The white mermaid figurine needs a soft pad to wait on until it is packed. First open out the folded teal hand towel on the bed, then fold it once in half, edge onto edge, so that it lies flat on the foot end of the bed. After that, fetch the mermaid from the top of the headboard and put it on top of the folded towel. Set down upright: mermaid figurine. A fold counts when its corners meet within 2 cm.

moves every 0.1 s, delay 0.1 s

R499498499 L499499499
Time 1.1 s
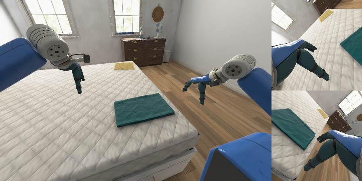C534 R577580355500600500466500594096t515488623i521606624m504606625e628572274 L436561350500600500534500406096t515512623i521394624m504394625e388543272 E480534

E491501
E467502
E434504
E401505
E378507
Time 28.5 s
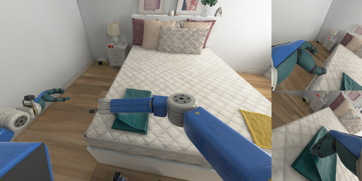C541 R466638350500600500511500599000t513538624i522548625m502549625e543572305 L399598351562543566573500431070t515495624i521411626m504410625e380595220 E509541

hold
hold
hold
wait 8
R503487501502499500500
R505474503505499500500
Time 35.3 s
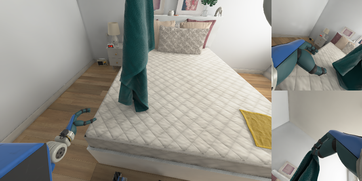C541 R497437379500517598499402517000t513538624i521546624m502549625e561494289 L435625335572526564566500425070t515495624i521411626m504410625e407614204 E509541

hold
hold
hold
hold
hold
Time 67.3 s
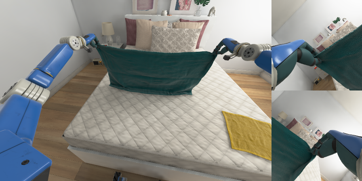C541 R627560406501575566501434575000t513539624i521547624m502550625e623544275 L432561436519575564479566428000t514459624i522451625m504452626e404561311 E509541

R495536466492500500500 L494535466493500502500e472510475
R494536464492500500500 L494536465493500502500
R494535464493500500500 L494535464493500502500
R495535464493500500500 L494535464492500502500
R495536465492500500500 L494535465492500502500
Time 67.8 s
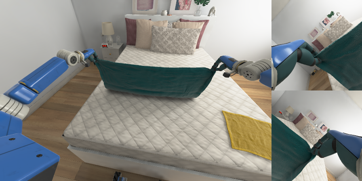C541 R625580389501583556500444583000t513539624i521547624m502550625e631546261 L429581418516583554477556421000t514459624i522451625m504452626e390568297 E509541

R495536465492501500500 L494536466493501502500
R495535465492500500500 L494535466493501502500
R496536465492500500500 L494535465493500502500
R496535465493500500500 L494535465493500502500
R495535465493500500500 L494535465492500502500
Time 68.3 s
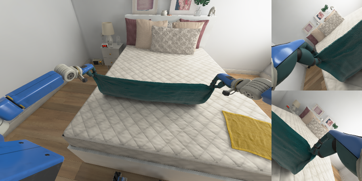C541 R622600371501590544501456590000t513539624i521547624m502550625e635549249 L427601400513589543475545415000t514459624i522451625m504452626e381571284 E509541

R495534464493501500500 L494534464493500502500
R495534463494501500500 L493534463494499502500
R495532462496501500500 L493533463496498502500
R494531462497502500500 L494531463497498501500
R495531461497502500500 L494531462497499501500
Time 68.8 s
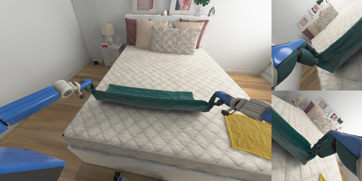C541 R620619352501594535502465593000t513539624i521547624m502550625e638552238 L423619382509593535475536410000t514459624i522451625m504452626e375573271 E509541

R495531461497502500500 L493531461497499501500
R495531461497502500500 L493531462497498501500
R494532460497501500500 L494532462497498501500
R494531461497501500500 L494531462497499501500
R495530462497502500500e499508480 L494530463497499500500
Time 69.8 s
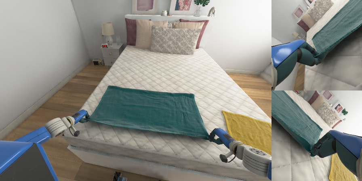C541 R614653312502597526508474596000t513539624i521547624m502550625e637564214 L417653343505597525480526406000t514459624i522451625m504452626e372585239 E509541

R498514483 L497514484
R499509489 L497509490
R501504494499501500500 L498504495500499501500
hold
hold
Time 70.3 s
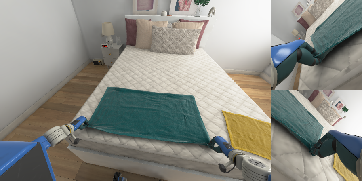C541 R613659305502597524511476596000t513539624i521547624m502550625e635569209 L416659337504597525483525405000t514459624i522451625m504452626e375590232 E509541

R500499500500500499500i496477487
hold
hold
Rm503487493
hold
hold
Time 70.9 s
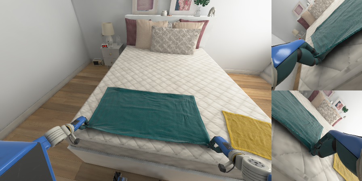C541 R613659306503597524511476596000t513539624i521547624m502550625e635569209 L416659337504597524483525405000t514459624i522451625m504452626e375590232 E509541

Rm501486492
R501500499t506535482i496479488m500488493 L499498499t506465481i497522488m502512492
Rt503514494i499499499m499504499 Lt503486493i498503497m500496498
R500499497t502484500i501525502m499524501 L499498497499500500500t501518501i500477502m500476501
R500497495498501501500t501468501i500539502m498534500 L499497496498500500500t502534501i500466501m500467501
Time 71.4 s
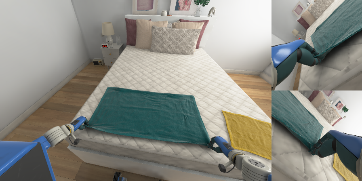C541 R613659305503597524511476596000t514540624i522547625m506551626e635569209 L416659337504597524483525405000t513458624i521450625m503451626e375590232 E509541

R501495495496501501500t503464500i500538499m499530498 L497495495496500500500t502539500i500469499m501472499
R501492496494502501500t501476500i498526497m500517499 L497492495493499501500t501524499i500480498m501483498
R502490497492502501500t500492499i499508498 L497489498491498502500t500508499i500492499m501491499
R503488500492502501500i499500500m500501500 L497488502492498501500i500498500
R503487503493501501500i500497501 L498487505493499501500e492477521
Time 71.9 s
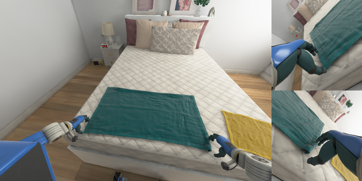C541 R614656303502599514514486598066t515507624i521589624m504587625e637561212 L414656335502599513484514402064t515493624i521414625m504415625e372583235 E509541

R503487505495500501500 L499488506494500501500
R503487506496500501500 L499487507495500501500
R503488507496500501500 L499488507496500500500
R503488507496500501500 L499488507496500500500
R503490505496500500500 L499490506497500501500
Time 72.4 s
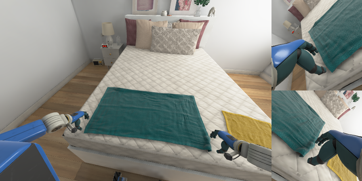C541 R616650306501600505515495599064t515507624i521586625m504586625e638553219 L414651338501600504485504401064t515493625i521414625m504414625e369574245 E509541

R501492503497500500500 L499491504497500501500
R501493503498500501500 L500493503
R501495501 L500495502499500500500
R500497501499500500500
hold
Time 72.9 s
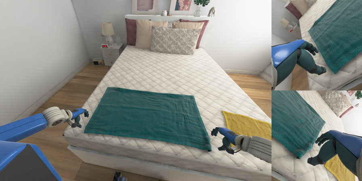C541 R617647308500600500515500599064t515507624i521586625m504586625e638549221 L413648340500600499485500401064t515493625i521414625m504414625e368570249 E509541

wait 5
R499499500 L499499500
hold
hold
hold
R498502500 L502502498
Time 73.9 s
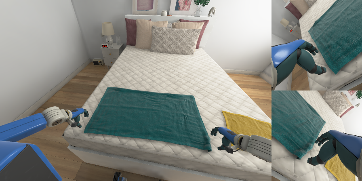C541 R616647308500600500515500599064t515507624i521586625m504586625e638550221 L413648340500600500485500401064t515493625i521414625m504414625e368570249 E509541

R495506500 L505506496
R492509501 L507509494
R490512501 L509511493
R489514501 L510513493
R489515501e500517504 L510514494
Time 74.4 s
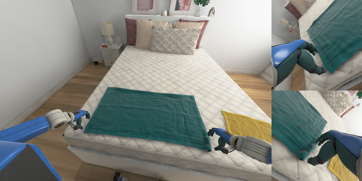C541 R613652309500600500515500599064t515507624i521586625m504586625e638555222 L416652338500600500485500401064t515493625i521414625m504414625e369575248 E509541

R491515501501500500500 L508515494
R494514501 L505515496
R496513499 L503513497
R499510499 L501510498
R500507499 L500506499
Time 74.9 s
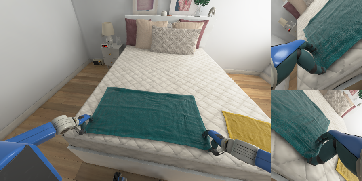C541 R609660309500600500515500599064t515507624i521586625m504586625e638564223 L420660336500600500485500401064t515493625i521414625m504414625e372583247 E509541

R500503499 L500503500
hold
L500501499
R500500500
Ri500499500
Rt500506500i500495500m500495500 Lt500495500i500505500m500505500
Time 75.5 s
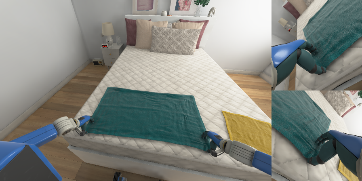C541 R609662310500600500515500599064t515507624i521586625m504586625e637567224 L420662336500600500485500401063t515493625i521415625m504415625e372585247 E509541

L500500499
Ri500495500
R500500499t500505500i500495500m500495500 Lt500496500i500505500m500505500
Rt500505500i500495500m500495500 L499500498t500496500i500505500m500505500
Ri500495500 Lt500496500i500505500m500505500
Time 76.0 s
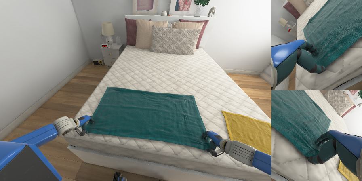C541 R609662310500600501515499599053t515513624i521581625m504581625e637567224 L420662336500600500485500401054t515488625i521419625m504418625e372585247 E509541

Rt500504500i500495500m500495500 Lt500496500i500505500m500505500
Rt500504500i500495500m500495500 Lt500496500i500505500m500505500
Ri500495500 Lt500496500i500505500m500505500
Rt500504500i500495500m500495500 Lt500496500i500505500m500505500
Rt500504500i500495500m500495500 Lt500496500i500506500m500505500
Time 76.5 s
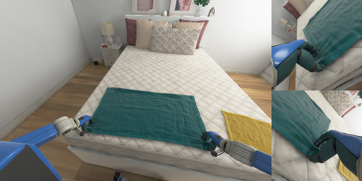C541 R609662310500600501515499599044t515517624i521576626m504576625e637567224 L420662336500600500485500401043t515482625i521425626m504423626e372585247 E509541

Rt500504500i500494500m500495500 Lt500496500i500506500m500506500
Rt501500500i500494500m500495500 Lt500496500i500506500m500506500
Ri500494500m500495500 Lt500495500i500507500m500506500
Rt500498500i500493500m500495500 Lt500495500i500507500m500506500
Ri500493499m500495500 Lt499495499i500508499m500506499
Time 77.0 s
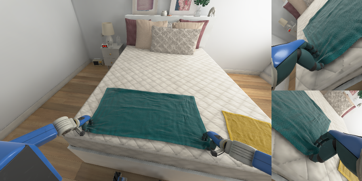C541 R609662310500600501515499599037t515519624i521572626m504571625e637567224 L420662336500600500485500401033t516478625i521430626m504429626e372585247 E509541

Ri500492499m500494500 Lt499495499i500508499m500507499
Ri500492499m500494500 Lt500495500i500508499m500506499
Rm500494500 Lm500506500
Ri500494500m500494500 Lt500497500i500506499m500505500
Ri500494500m500494500 Lt500496500i500507500m500505500
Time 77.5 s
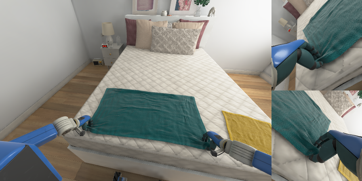C541 R609662310500600501515499599030t515518624i521564626m504563626e637567224 L420662336500600500485500401018t515471625i521439626m504437626e372585247 E509541

Ri500494499m500493499 Lt500495500m500506500
Ri500492499m500493499 Li500506500m500506500
Ri500493499m500493499 Lt500495500i499509499m500507499
Rm500494500 Lt500494500i500509499m500508499
Ri499494500m500494500 Lt499493500i500510498m501502499
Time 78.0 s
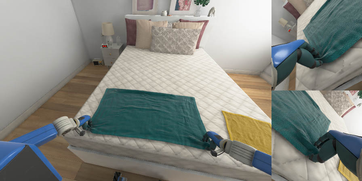C541 R609662310500600501515499599023t515518624i522557626m504555626e637567224 L420662336500600500485500401009t516467625i521444627m504443626e372585247 E509541

Ri499494499m500494499 L499500498t499492499i500505498
R500498498i500493499m500493499 L500498498t500489496i499510496m501504498
R500494498i500493498 L500494499t502475490i497518492m500511496
R500486498t501518497i499490496m501495497 L500486499t504462481i496526487m500516493
R500477499t503533492i498483492m501492495 L499477499t505458478i496527485m501514493
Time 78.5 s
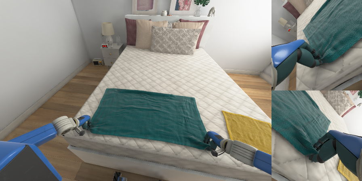C541 R609661309500600500515500599015t515518624i521549625m504547625e637566223 L420660336500600499485500401002t516466625i522450625m504448625e372584247 E509541

R500467497t504542485i497478488m501489493 L498468497
R500461494i498479488m501489494 L497461494
R501458491t504534485i497477487 L496457491
R501457489t504535484 L495457490e492452497
R501456488499499500500t504536484 L495456490e494446497
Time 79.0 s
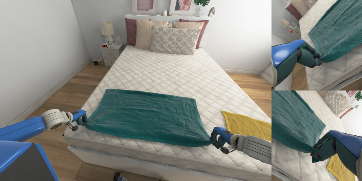C541 R610642307500600501515499599000t516530623i521545624m505544624e638549221 L418642333500600500485500401000t515464625i521449626m502450624e368569246 E509541

R501457490t504537484 L496457491
R503457497500500500500t504537483 L498458498
R504460506t504537483 L499461507
R506470521502500500500 L501470522502500500500e503478515
R508484531503500500500 L503484533503500500500e507469532
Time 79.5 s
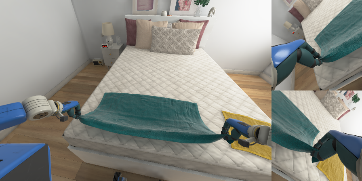C541 R611621306500600500515499599000t516530624i521545624m505544624e632524219 L417621334500600500485500401000t515464625i521449626m502450624e367548244 E509541

R508495531 L503493532503500500500e510472535
R507500524501500500500 L501497525e505492522
R504500519502500499500 L500499519502499500500e498520510
R503499517 L501500517502500499500
R503500520502500499500 L502501520
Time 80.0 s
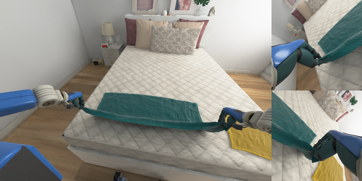C541 R614619320501600504515496599000t516530624i521545624m505544624e636536222 L418618348501600504485504401000t515464625i521449626m502450624e369542257 E509541

R505501524 L503501525502500500500
R505501524502500500500 L504501525502500500500
R504501519 L503501519
R502500510 L502499510501500500500
R501498503 L500498503
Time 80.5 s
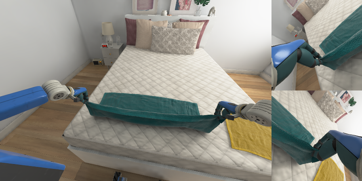C541 R616620332501600506515494599000t516530624i521545624m505544624e638549228 L420620359501600506485506401000t515464625i521449626m502450624e369558263 E509541

L499498500
hold
R500499499
hold
hold
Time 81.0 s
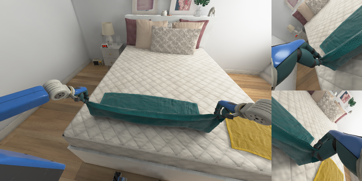C541 R616620332501600506515494599000t516530624i521545624m505544624e638550229 L420620360501600506485506401000t515464625i521449626m502450624e370560264 E509541

hold
hold
hold
hold
hold
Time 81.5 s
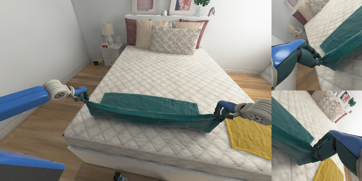C541 R616620332501600506515494599000t516530624i521545624m505544624e638550229 L420620360501600506485506401000t515464625i521449626m502450624e370560264 E509541

hold
hold
hold
hold
R501501506502500500500 L501501507502500500500
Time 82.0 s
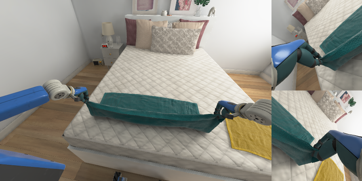C541 R616620332501600506515494599000t516530624i521545624m505544624e638550229 L420620360501600506485506401000t515464625i521449626m502450624e370560264 E509541

R502504514503500499500 L502504517503500500500
R504508522504500499500 L503508527504500499500
R505510528505500499500 L503510534505500499500i496529484
R505511530505500499500 L503512538506500499500
R505512531506500499500 L503512539506500500500
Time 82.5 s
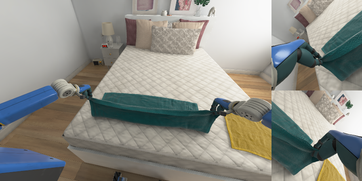C541 R618624343502599512515488598000t516531624i521545624m505544624e638559234 L421624373502599512485513402000t516464625i522449626m502450624e373569270 E509541

R506514532507500499500 L504515538506500500500
R506518531507500499500 L504518537507499499500
R505522530507500499500 L504522535507499499500
R505525529507500498500 L503525532507500499500
R505529528507500498500 L503529529508500499500
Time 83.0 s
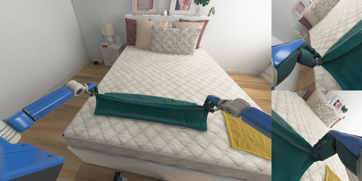C541 R621634361503597524514476596000t516531624i521546624m505544624e633575244 L423634394504597523486523404000t516464625i522449626m502450624e384584282 E509541

R505531526507500499500 L503531526508500499500
R504532522507500499500 L503532522507500499500
R504530518507500499500 L502531518507500500500
R502526511505500499500 L501526512506500500500
R501522506504500499500 L500521506
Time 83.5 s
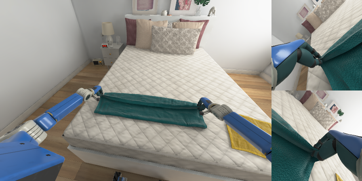C541 R623651373505594535514465593000t516531624i521546624m505544624e624590254 L425651407505594535486535407000t516464625i522449626m502450624e396595289 E509541

R500516502 L500515502502499499500
R501509500 L500509501502499500500
R501503499
R500500499501500500500 L499500499501500500500
hold
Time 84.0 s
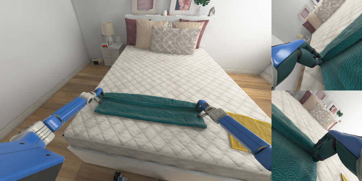C541 R623658375505593537513463592000t516531624i521546624m505544624e619596256 L425658408505593537486538408000t516464625i522449626m502450624e401599291 E509541

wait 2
Rt503536484 L499498499t505461480i496528485m503511494
R500497499t502525491i498490494m500501498 L499497499t502474489i498516493m502502498
Rt500500499i500515502m499518502 Lt500502498i499490500m502483501
R500497498t499481501i500530502m499534502 Lt500523500i501474500m502472501
R500497498t498476501i497538501m500530501 L499498498t502528500i503472500m501473500
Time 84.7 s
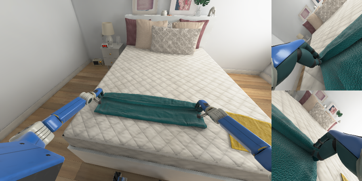C541 R623658375505592538513462592001t517533623i524548625m504549624e619597255 L425658408506593538486538409002t514463624i517446626m502446625e401599290 E509541

Rt498477501i497527499m500519500 L500497498t501526500i503475498m502480499
R499497499t499491500i498512499m500510499 Lt500511500i501489499m501491500
R499497498500501500500t500498500 L500497498t500504500m501497500
Ri500499500
hold
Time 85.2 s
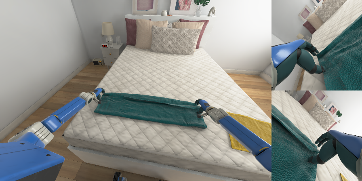C541 R623657374506592538514462591057t515510624i521583625m504581625e620597255 L425657408505592538486538409057t515489624i522417625m504417625e400599290 E509541

R499497499 L500497499
Re502495502 Lt499500500
R500497498t500501500 L500497498
Lt500499500
hold
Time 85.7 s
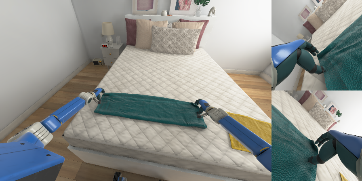C541 R623657374506592538514462591057t515511624i521583625m504582625e620596255 L425657407506592538486538409058t515490624i522417625m504417625e400599289 E509541

R500497499 L499497499
L499497498499500500500
R500497499 L500497499
R501497503501500500500 L501497504501500500500
R502497509502500499500 L502498509503500500500
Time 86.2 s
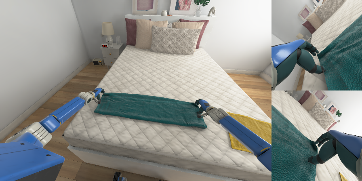C541 R623656374506593538514462591056t515511624i521583625m504582625e621595254 L425656407505593537486537408057t515489624i522417625m504417625e399599289 E509541

R502498515503500499500 L502498515504500499500
R503498519505500499500 L502498519505500499500
R504497521506500499500 L503497521505500499500
R504496522506500499500 L504497522505500499500
R505495522506500499500 L503495522506500499500
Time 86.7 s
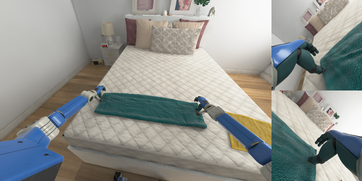C541 R624656381507590543514457589056t515511624i521583625m504582625e616597261 L426656415507590542487543411057t515489624i522417625m504417625e405597296 E509541

R505494521505500499500 L502493522506500499500
R505489519504500499500 L500488520505500500500
R504483516503500500500 L499482517504500500500
R502478509 L500479508501500500500
R501474503499500500500 L501474502498500500500
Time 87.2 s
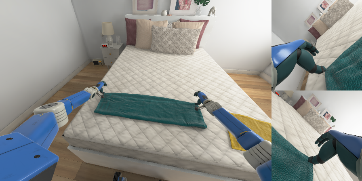C541 R627651394508586551513449585056t515511624i521583625m504582625e611595271 L427652428508585551487552416057t515489624i522417625m504417625e415587308 E509541

R500473500498500500500 L500473499497500501500
R500473500498500500500 L501473499497500501500
R499478500497500500500 L501477499
R499481500 L501480499498500500500
R500485499 L501485498
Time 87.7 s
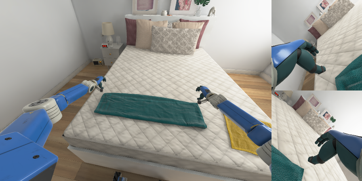C541 R627639395508587548513451586056t515511624i521583625m504582625e617586271 L427639429507587548487548414057t515489624i522417625m504417625e409582308 E509541

R500488499499500501500 L500488499
L501494498
hold
hold
hold
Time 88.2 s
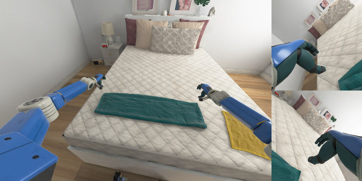C541 R627635395507588546513453587056t515511624i521583625m504582625e619582271 L427635429507588547487547413057t515489624i522417625m504417625e407580307 E509541

hold
hold
R499497499
L500498498
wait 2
L501498498
hold
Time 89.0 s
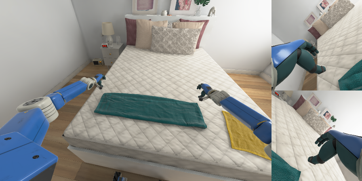C541 R627634395507588547513453587056t515511624i521583625m504582625e619582271 L427635429507588547487547413057t515489624i522417625m504417625e406580307 E509541

E492498
E470493
E437486
E404478
E380473
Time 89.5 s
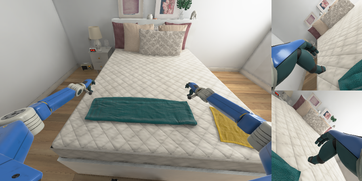C539 R600635412500588547500453588056t515511624i521583625m504582625e611582289 L397635415500588547500547412057t515489624i522417625m504417625e395581291 E500539

E371471
E378473
E401478
E436486
hold
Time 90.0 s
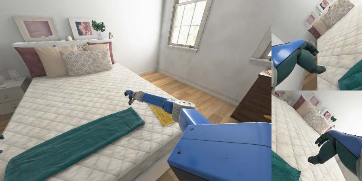C531 R474638434472588538449453572056t515511624i521583625m504582625e555586339 L307638318472588538552547429057t515489624i522417625m504417625e378584216 E464531

hold
hold
hold
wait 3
R501496499 L501496499
R501491499e498493500 L501491499e500491502
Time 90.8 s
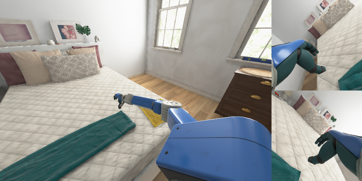C530 R459639431470588536443453568056t515511624i521583625m504582625e546586343 L301639303470588536557547433057t515489624i522417625m504417625e379584207 E460530

R501484499e497486500 L502484499e500484502
R500479498e497480500 L502478499e500479502
R501475498e499478501 L502475498e500479501
R501471499e500476501 L501472499e500478500
R501474499e499477501 L502474499e500478501
